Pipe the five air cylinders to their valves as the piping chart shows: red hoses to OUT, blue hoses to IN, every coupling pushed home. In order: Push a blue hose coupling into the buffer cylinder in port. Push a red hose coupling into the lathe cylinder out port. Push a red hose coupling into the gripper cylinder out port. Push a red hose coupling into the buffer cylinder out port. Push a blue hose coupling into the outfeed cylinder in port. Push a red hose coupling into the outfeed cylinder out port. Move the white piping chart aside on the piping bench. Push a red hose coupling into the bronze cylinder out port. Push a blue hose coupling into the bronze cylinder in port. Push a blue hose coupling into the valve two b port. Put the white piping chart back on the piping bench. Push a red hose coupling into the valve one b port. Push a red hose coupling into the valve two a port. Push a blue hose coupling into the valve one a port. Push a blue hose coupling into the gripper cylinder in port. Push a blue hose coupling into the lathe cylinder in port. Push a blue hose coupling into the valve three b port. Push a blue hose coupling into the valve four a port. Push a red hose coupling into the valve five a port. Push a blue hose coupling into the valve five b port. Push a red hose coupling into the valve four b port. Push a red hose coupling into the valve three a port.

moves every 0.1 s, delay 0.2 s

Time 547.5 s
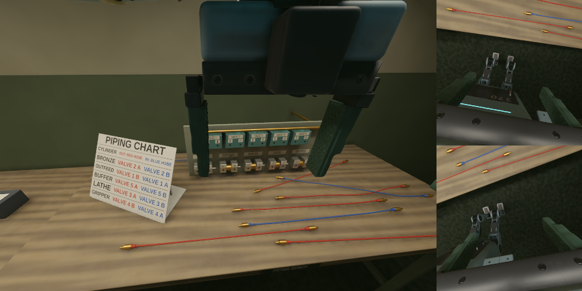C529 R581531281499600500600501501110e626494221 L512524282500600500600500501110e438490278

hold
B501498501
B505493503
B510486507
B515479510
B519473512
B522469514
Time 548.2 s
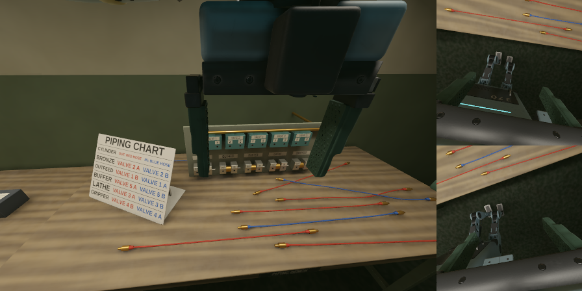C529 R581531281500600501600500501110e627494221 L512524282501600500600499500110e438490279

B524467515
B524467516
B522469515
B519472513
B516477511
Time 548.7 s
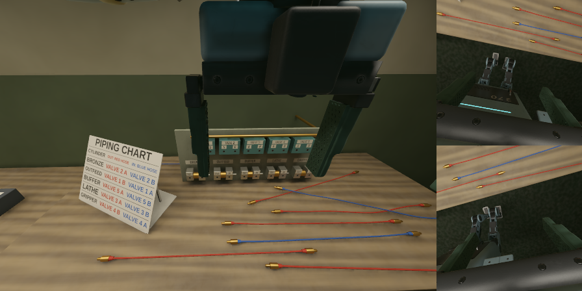C529 R581531281499600500600501501110e626494221 L512524282500600500600500501110e437490278

B513483508
B508489505
hold
hold
hold
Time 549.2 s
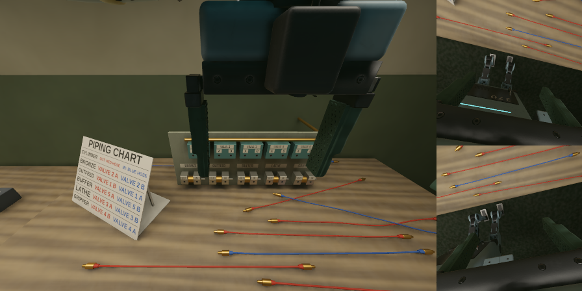C530 R581532281499600500600501501110e626494220 L512524282500600500600500501110e437490277

hold
hold
hold
hold
hold
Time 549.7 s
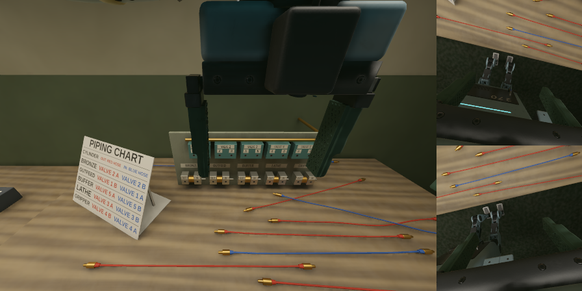C529 R581531281499600500600501501110e626494221 L512524282500600500600500501110e437490278

hold
L500500500499500499500
L501500499498500498500
L501500497496499497500
L500500495494499495500
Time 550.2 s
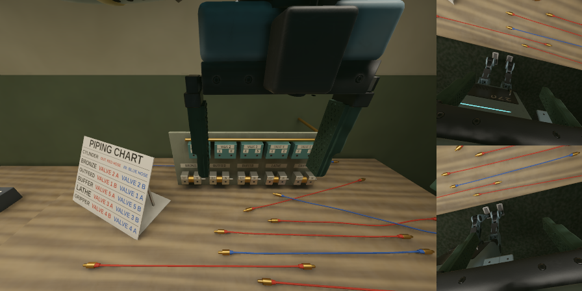C529 R581531281499600500600501501110e626494221 L512524282502600499600498501110e437491279

L500499494493499492500e487504503
L501497492491498490500e484504503
L501495490488497489500e483507505
L502493489486496488500e480509506
L501491489484496486500e478512507
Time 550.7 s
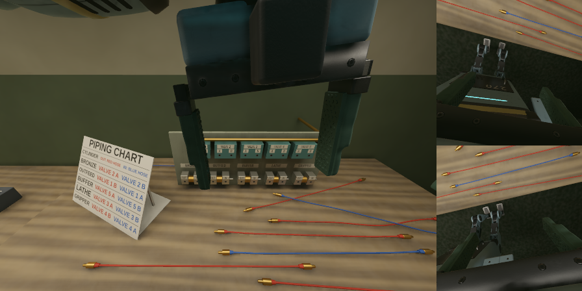C529 R581531281499600501600501501110e626494221 L512523278517597484598483505110e430493281

L500486488483495484500e474513506
L499483489481493483500e472516506
L498478490479492482500e470518505
L496474492476491482500e469520504
L494469496474490481500e467523503
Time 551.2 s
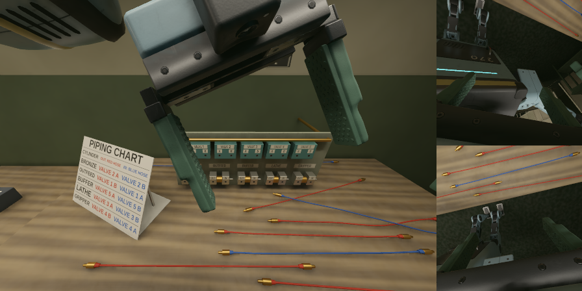C529 R581531281499600500600501501110e626494221 L512514272548577457588460526110e416501284

L490465500473489480500e465524500
L486461506471487481500e463524496
L482459512469486481500e464527495
L477459519467485481500e464530493
L472461528465484481500e461531487
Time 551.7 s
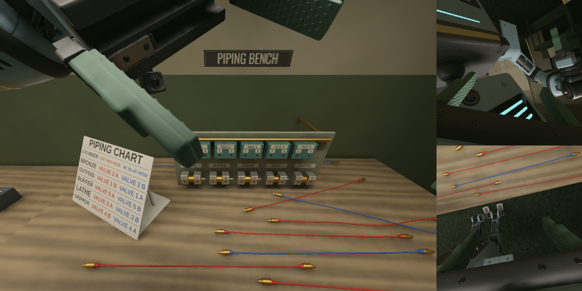C529 R581531281499600501600501501110e626494221 L506495273579526445561457567110e396514283

L467464536463483482500e462531484
L461471543462482484500e464531480
L456478548461482484500e465529475
L452486548460483485500e467527471
L451492543462486487500e471522469
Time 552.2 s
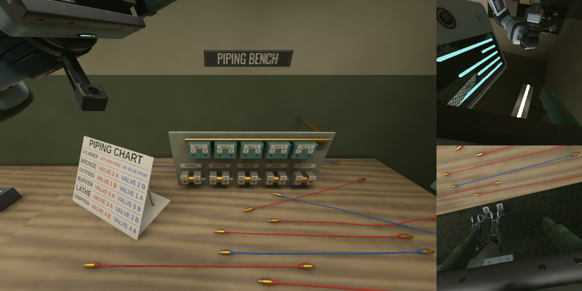C529 R581531281499600500600501501110e626494221 L486477294592467478525503597110e376530273

L453497535465489488500e475519469
L456498524468492488500e478515468
L459501517470495488500e480512467
L461501510472497489500e484506467
L464504508473498489500e485507467
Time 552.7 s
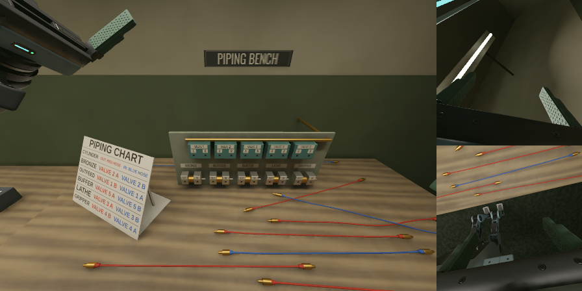C529 R581531281499600500600501501110e626494221 L461475311581447524515559579110e363540255

L465507506473498489500e487508467
L463512506471499488500e489508464
L455519511465499485500e489510460
L444524517460498481500
L440526520462496479500
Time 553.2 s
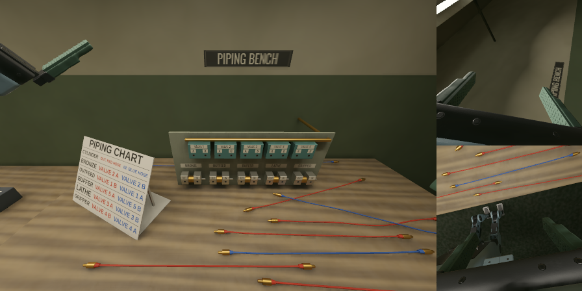C529 R581531281499600500600501501110e626494221 L439481315568453556532588536110e356544235

L442523519466495479500
Re501500500 L447522516470494480500e499497470
L451521511472493480500e501492471
L450523508471491479500e502488469
L455520503474491481500e503486472
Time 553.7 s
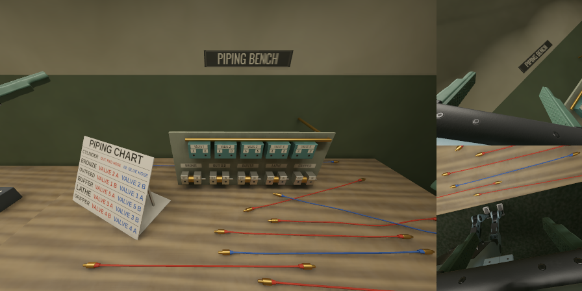C529 R581531281499600500600501501110e626494221 L410494324547475585565575487110e354545217

L460521499476491482500e504486473
L462528495475489483500e507482472
L466533490475489485500e509480470
L471536486477490488500e510481471
L476535483480491491500e511483473
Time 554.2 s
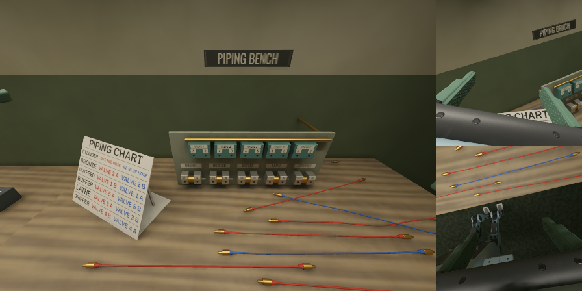C529 R581531281499600500600501501110e626494221 L388508322526507596589538473110e357535201

L479535481481491493500
L482533480483492493500
L485528480485493493500e511488480
L487525480487493494500e511487482
L489522481488494495500e511489484
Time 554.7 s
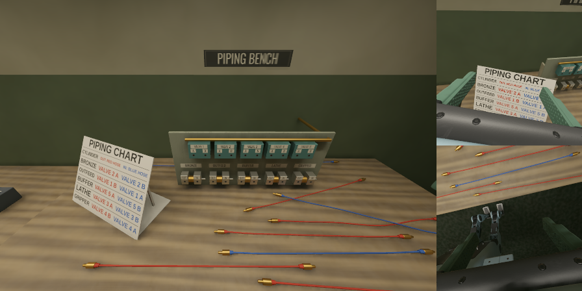C529 R581531281499600500600501501110e626494221 L377526312514535592597515479110e363528188

L491518483489495495500e509491487
L492516485491495496500e508493490
L494511487493496497500e507493491
L496510489494497497500
L497506492496497497500
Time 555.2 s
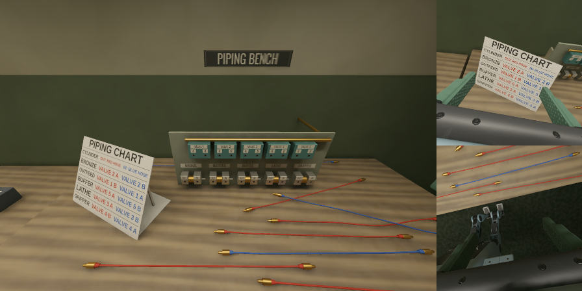C529 R581531281499600500600501501110e626494221 L373535303509551586599503487110e368523181

L498504495
L499502498
hold
L500500500
hold
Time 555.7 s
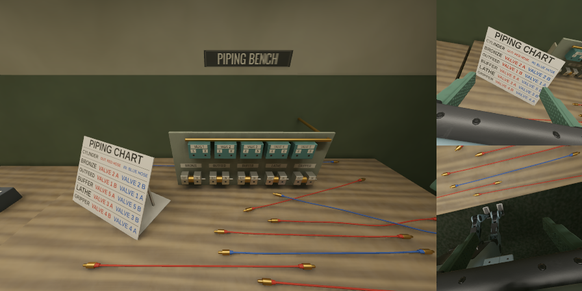C529 R581531281499600500600501501110e626494221 L372537301509554584599500490110e370523179

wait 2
R499500500500501501500
R498501500501503503500 L500500500499500500500
R496501501501506506500e502503495
R495501501501508509500e503503493 L500500500
R493500501501510511500e505506492
R491500502501512514500e507508491
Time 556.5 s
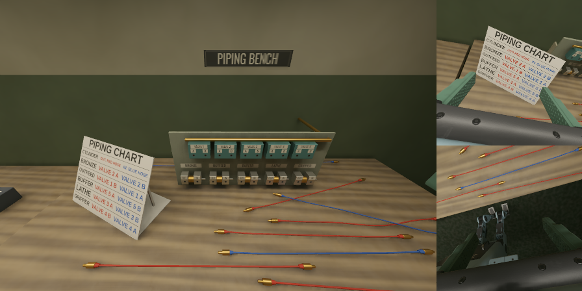C529 R580532281491600502599509493110e627496219 L372537301509554584599500490110e370523179

R489500503501514516500e508510491
R488496504501516519500e508512489
R487494506499519522500e509514489
R486491507498520524500e510516489
R486488509497521526500e511517489
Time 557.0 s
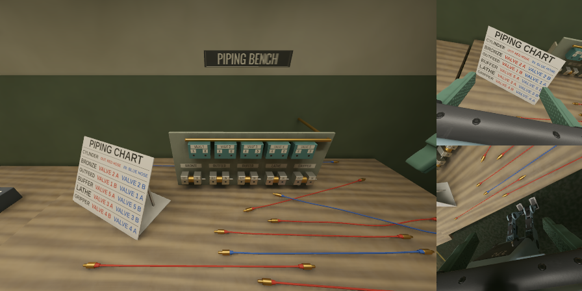C529 R573530283461591510585540466110e632501214 L372538301509554583599500490110e370523179

R487484511495523529500e511520489
R489479513492524533500e511522490
R492476515489523535500e512524491
R496472517487523537500e512525493
R500469519484522539500e511526495
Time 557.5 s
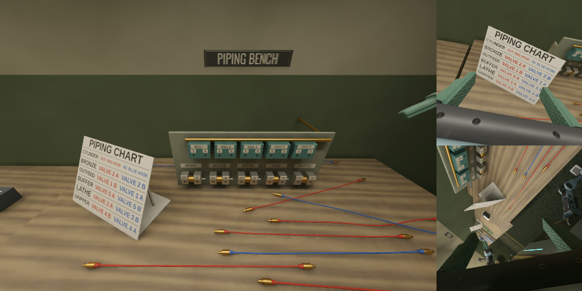C529 R567521290423559525529567432110e637512209 L372537301509554584599500490110e370523179

R505468521482521541500e511528497
R510469524479519543500e510529500
R516470526476516545500e509527503
R521475529473514546500e509528506
R524479531471512547500e508527508
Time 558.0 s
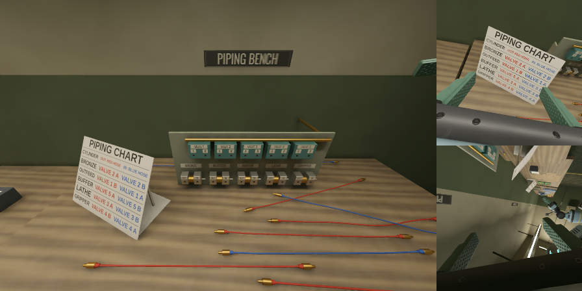C529 R571504302411504546457528414110e643527208 L372537300509554583599500490110e370523179

R526488534469509547500e506525512
R526496536467506547500e505524515
R524504538466504546500e505524517
R520513538465503545500e503519520
R514522539465501544500e502515521
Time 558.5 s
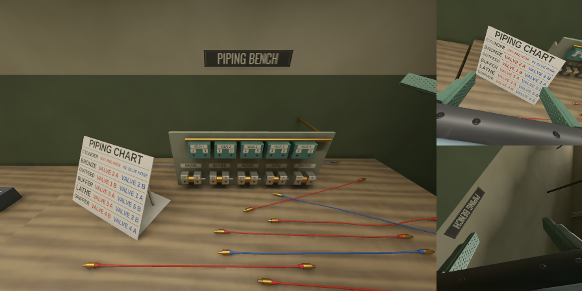C529 R584498320434469568462436434110e646540214 L372537300509554584599500490110e370523179

R508530537464501542500e501512522
R502538535463501539500e500511523
R497541531463501537500e499509523
R491547527463501534500e498506524
R486550521464503530500e498504524
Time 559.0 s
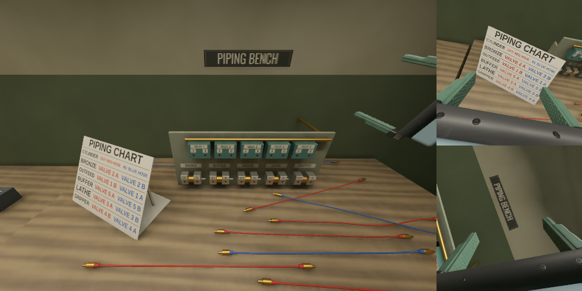C529 R587516340456482588529404495110e647547226 L372537300509554584599500490110e370522179

R483551514465504526500e497502523
R481551508465505523500e497495520 Le501500500
R482549502467506520500e496491520
R481551497465508518500e496490520
R483548492468508514500e495491518
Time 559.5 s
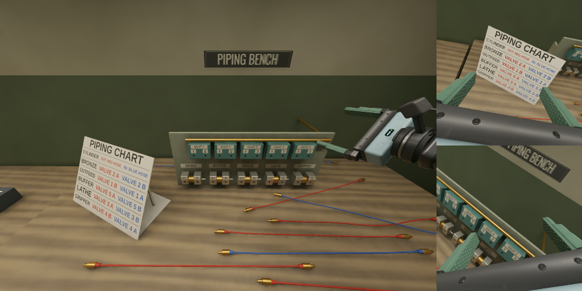C529 R578543347463522590570443543110e645547238 L372538301508554583599500490110e370522179

R487542489472508511500e496491514
R491537486474509508500e495490514
R493533484476509505500e495490513
R495528484479509503500e496490511
R497524484482509502500e496491509
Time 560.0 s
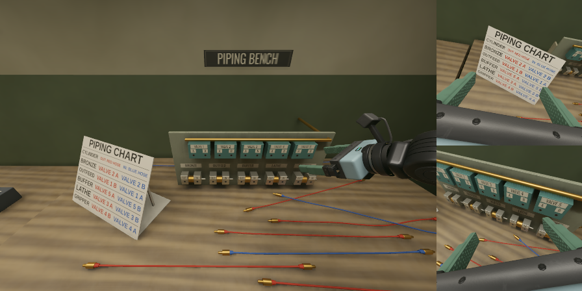C529 R572565341469560574585484549110e643542245 L372537300509554583599500490110e370522179

R499521485484508501500e497492508
R500516487487507501500e497492506
R501513489489506500500e498494505
R501509491492505499500e498495504
R501507493494503499500e498498504
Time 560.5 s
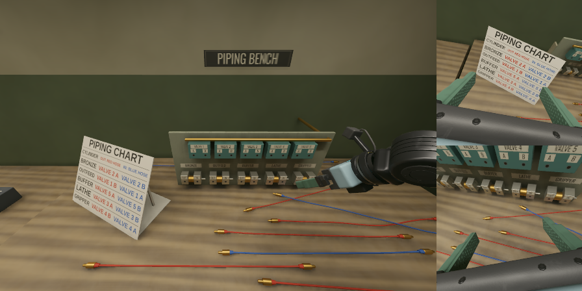C529 R571576333477578558592498538110e641538249 L372537301508554584599500490110e370522179

R500503496497501500500e499499502
R500501499e500499500
R500500500500500500500
hold
R500500500
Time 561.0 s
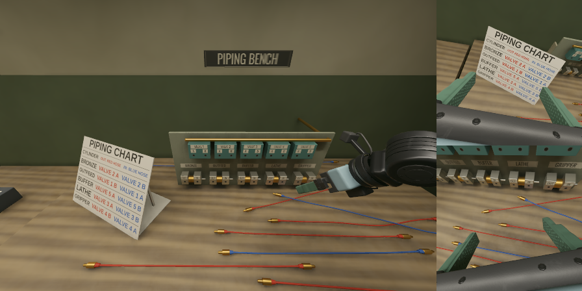C529 R572578331479581554593500536110e640537250 L372538301509554584599500490110e370522179

R500501501500500500460
R500506508500500500460
R500514518500500500460
R500523529500500500460
R500530536
R500533539e486504528
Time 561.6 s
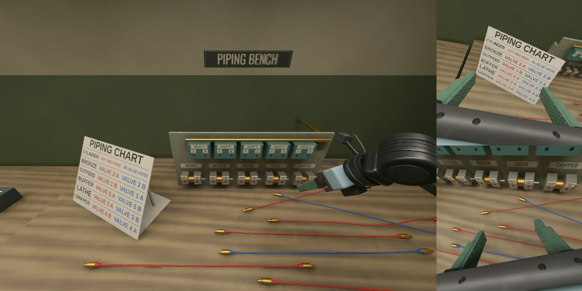C529 R572582337479581554593500536068e638538255 L372538301509554584599500490110e370522180

R501533539e484503528
R501531539
R500531540
R500536539500501500500
R500534537
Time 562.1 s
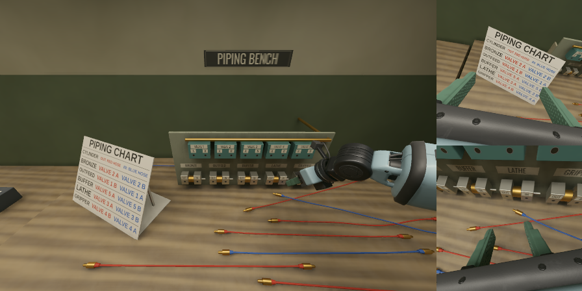C529 R572599358479582554593500536050e629541271 L372538301508554584599500490110e370522179

R501535528
R501536519e485515516
R501532510e489512511
R500524504
R500513500
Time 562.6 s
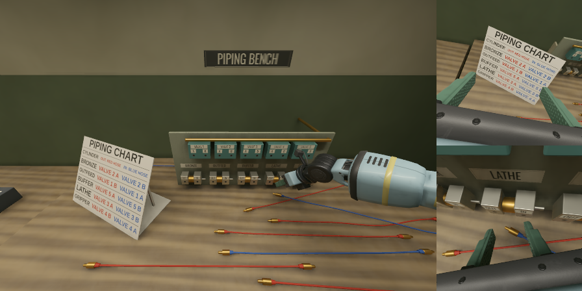C529 R572619373480582554594500535050e620549281 L372538301509554583599500490110e370522179

hold
hold
hold
R500507500500497500496
R501514499500494500500
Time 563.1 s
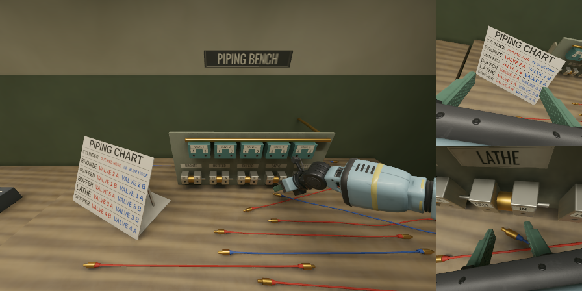C529 R572624374480581554594500535050e619551282 L372538301509554584599500490110e370522179

R501518498500493501500
R500518498500494501500
R500516498500496500500
R500513499
R500509500
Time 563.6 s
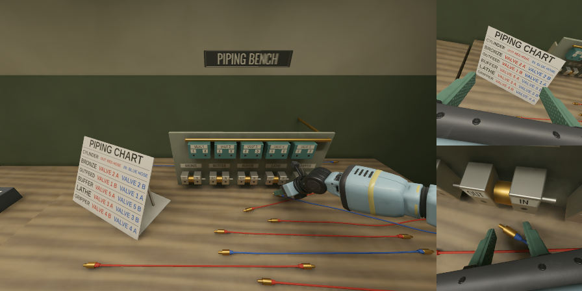C529 R572632373474581552590501544046e619556282 L372538301509554584599500490110e370522179

R500505500
R500502500
hold
hold
R500500500500500500460
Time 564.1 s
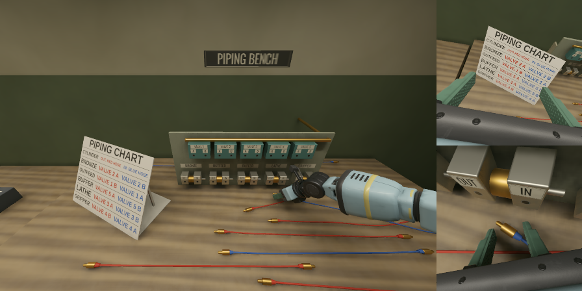C529 R572635373474581552589500545046e619558282 L372538301509554584599500490110e370522179

R500500500500500500460
R500500500500500500460
R500500500500500500490
R500501500500500500492
R500501500500500500482
R500500500
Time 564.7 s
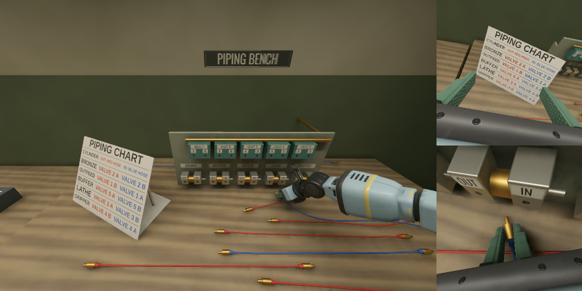C529 R572635373474581552589500545018e619558282 L372538301509554584599500490110e370522179

hold
hold
hold
R500489500
R499476499e505485497
R491466492500504500500
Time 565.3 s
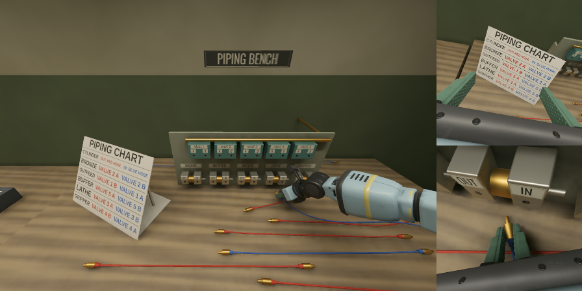C529 R572633373474581552589500545015e619557282 L372538301509554583599500490110e370522179

R481464483500508500500
R472471475499512500500e505490496
R466481470499515500500e500499500
R463487468500517500500
R462488469500517500500
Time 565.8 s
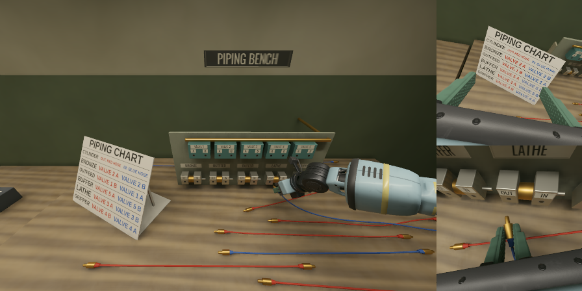C529 R561618362483582555596500529015e622549280 L372537301509554584599500490110e370522179

R461495475499517500500
R463501487499516500500
R476512509499511500500e470506522
R490520528e476508516
R499519530
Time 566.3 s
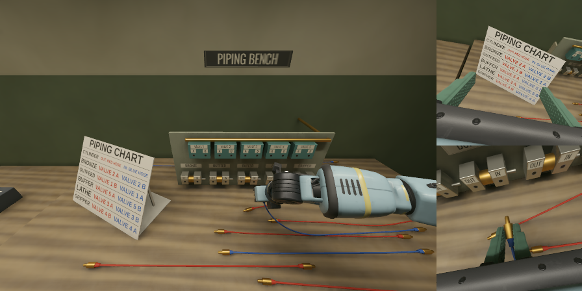C529 R542616354499582557600500501015e610551290 L372538301509554584599500490110e370522179

R501514523
R501507512
R500503503
hold
hold
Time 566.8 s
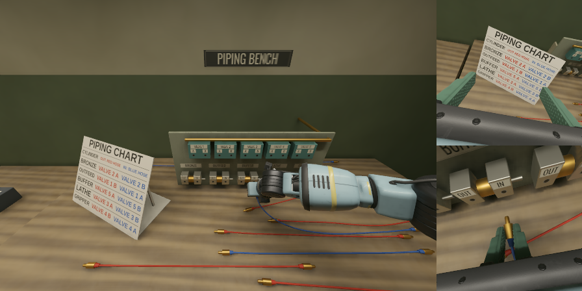C529 R542623364499582557600500501015e604555293 L372537301509554584599500490110e370522179

R500500504
R500499509
R500499512
R501499514
R501499513
R501499510
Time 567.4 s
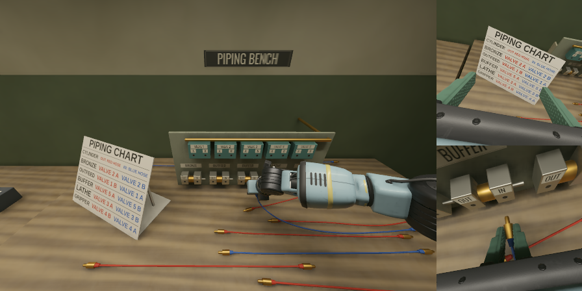C529 R542622368499582557600500501015e602555294 L372537301509554584599500490110e370522179

hold
R500500501
hold
hold
R501499501
R501498503
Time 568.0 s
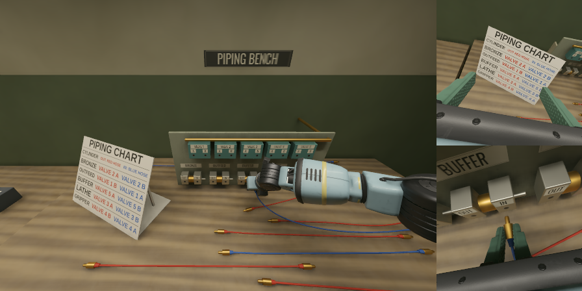C529 R542622371499582557600500501015e601555294 L372537301509554584599500490110e370522179

R502498505
R502499505
R501499505
R500500505
R500500505e495497503
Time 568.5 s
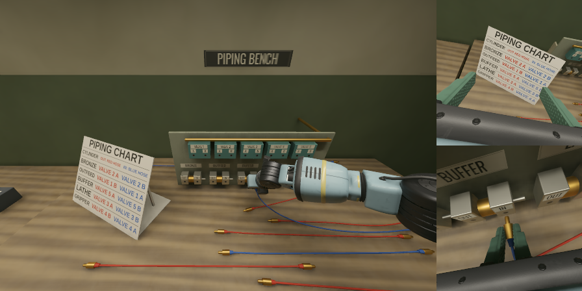C529 R543621374499582557600500501015e600555295 L372537301509554584599500490110e370522179

R500500505
R499499506
R500500505
R500500506
R500500508
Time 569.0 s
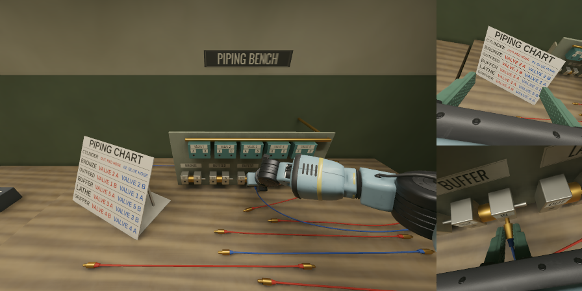C529 R543621376500582557600500501015e598555296 L372537301509554584599500490110e370522179

R500500509
R500500509
R500501510
R500501512
R500501514
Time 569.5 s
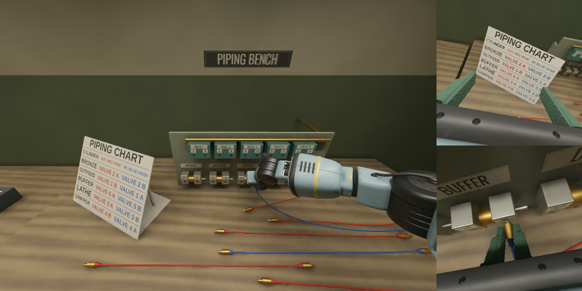C529 R543621378500583556600500500015e597555297 L372537301509554584599500490110e370522180

hold
R500500508
R500500507
hold
hold
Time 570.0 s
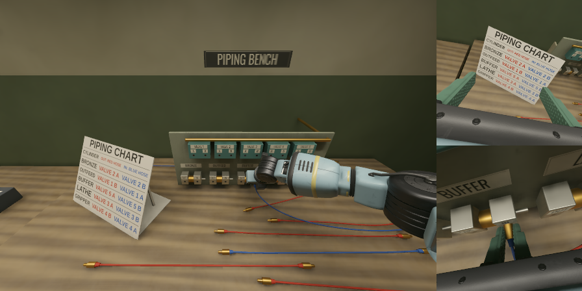C529 R543621379500583556600500501015e596555297 L372537301509554584599500490110e370522180

hold
R500500503
R500500500502500500519
hold
hold
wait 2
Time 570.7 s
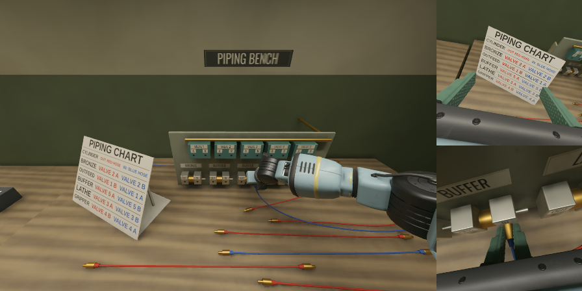C529 R543621378500582557600500501015e597555296 L372537301509554584599500490110e370522179

hold
R500500499
hold
hold
hold
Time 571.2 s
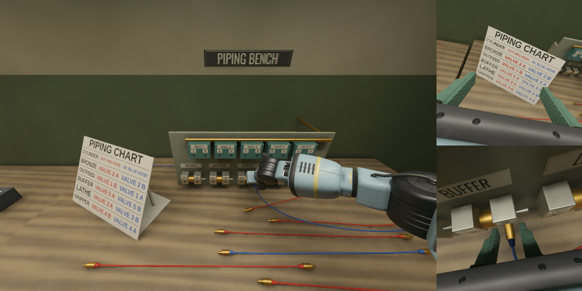C529 R543621378500582557600500501034e597555296 L372537301509554584599500490110e370522179

R500498499
R500490493
R500482487500499500500
R498480484500493500500e515485493
R496483484499487500500
R496488487499483500500
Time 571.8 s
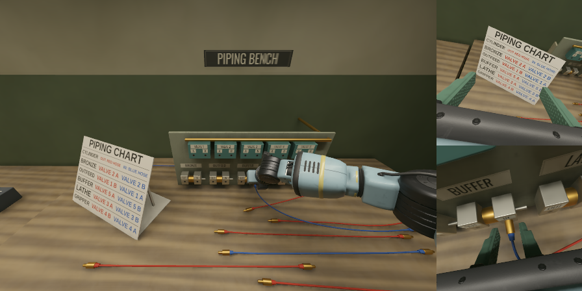C529 R543616374499582558600500503034e602551294 L372537301509554584599500490110e370522179

R495494490499482500500
R495498492499481500500
R495499493499481500500
R496500493500481500500
R495500493500481499500e506498496
